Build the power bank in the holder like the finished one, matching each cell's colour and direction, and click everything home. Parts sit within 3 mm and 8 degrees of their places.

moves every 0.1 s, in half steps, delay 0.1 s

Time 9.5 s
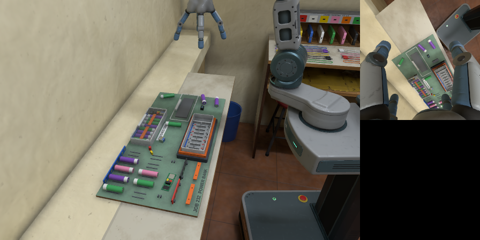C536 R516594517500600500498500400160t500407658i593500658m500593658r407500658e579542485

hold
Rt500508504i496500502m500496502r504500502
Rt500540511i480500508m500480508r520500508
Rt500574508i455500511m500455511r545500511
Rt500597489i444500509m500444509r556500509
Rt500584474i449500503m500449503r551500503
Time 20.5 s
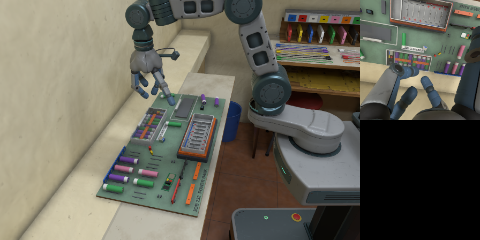C536 R465624450501600500416501445012t500484658i626500636m500516657r480500625e535547440

R436574426501554502500
R436574426499554503500
R435576427499554503500
R435576429501554502500
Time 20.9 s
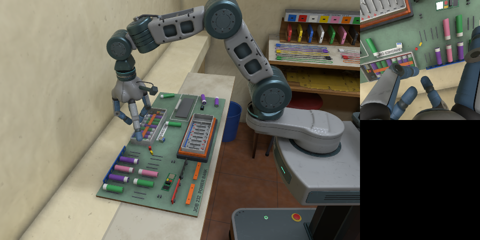C536 R452640434501600500401501483012t500484658i626500636m500516657r480500625e520555431

R438574430501552502500
R442570434499548503500
R452556445499540503500
R463542460499530503500
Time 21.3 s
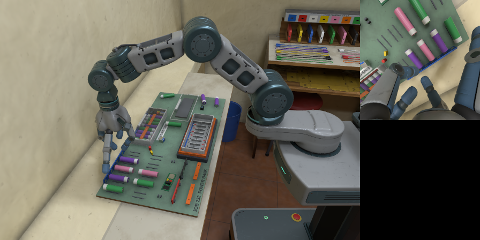C536 R440655420501600500402501518012t500484658i626500636m500516657r480500625e508566422

R480522481499516503500
hold
hold
R501498502500500500500
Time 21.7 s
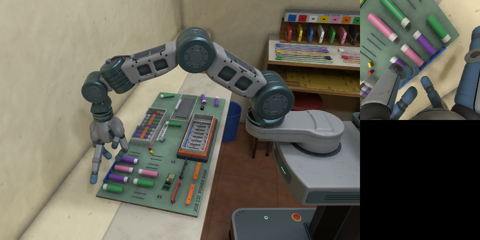C536 R437658417500600500403500525012t500484658i626500636m500516657r480500625e506569420

R500500500
hold
Rt500502500m500498500
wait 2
R500500500
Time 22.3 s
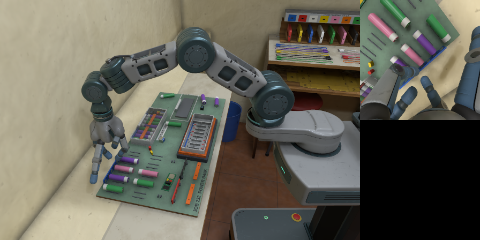C536 R437658417500600500403500525009t500486658i626500636m500514657r480500625e506569420

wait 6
R500516500
R500530500
R500530500
R502520499
